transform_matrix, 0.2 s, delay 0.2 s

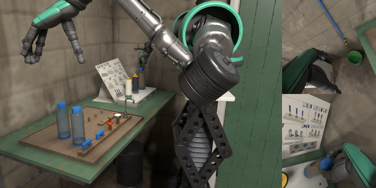R 296 -781 214, 0 0 -100, 45 -89 0, 32, tips 15 25 124, 24 71 125, 6 71 125, -10 40 61, -21 39 55. L 418 426 462, 0 0 -100, -100 0 0, 96, tips 15 12 123, 21 -106 124, 4 -106 125, -13 -107 122, -28 -104 102. Base. Camera 174 944 542, 7 -95 -30, -100 -8 1
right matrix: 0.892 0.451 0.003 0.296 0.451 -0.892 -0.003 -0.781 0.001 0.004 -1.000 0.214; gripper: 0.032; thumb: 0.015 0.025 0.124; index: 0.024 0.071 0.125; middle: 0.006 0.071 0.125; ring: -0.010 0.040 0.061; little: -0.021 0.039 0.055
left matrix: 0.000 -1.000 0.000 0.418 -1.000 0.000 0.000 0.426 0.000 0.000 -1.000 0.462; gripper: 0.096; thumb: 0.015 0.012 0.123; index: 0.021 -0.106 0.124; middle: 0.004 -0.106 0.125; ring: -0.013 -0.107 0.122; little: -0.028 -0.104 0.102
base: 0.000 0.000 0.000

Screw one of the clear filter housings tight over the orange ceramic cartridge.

right matrix: 0.951 0.310 0.002 0.296 0.310 -0.951 -0.004 -0.781 0.001 0.005 -1.000 0.214; gripper: 0.017; thumb: 0.015 0.036 0.122; index: 0.023 0.066 0.125; middle: 0.006 0.066 0.124; ring: -0.010 0.041 0.058; little: -0.021 0.041 0.053
